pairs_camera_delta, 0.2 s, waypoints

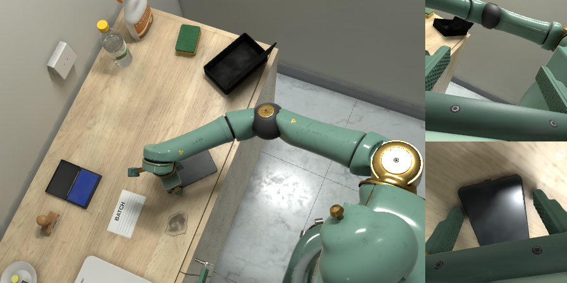R -119 103 1340, 8 29 95, -42 -86 30, 89. L 35 303 984, 31 -90 32, 89 15 -43, 110. Camera 1313, -10 -29 -95

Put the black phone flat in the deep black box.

R: position x=+0 y=+1 z=+4 grip=-29 | L: position x=+0 y=+0 z=+0 rotation rx=+0.1 ry=-0.6 rz=+0.2
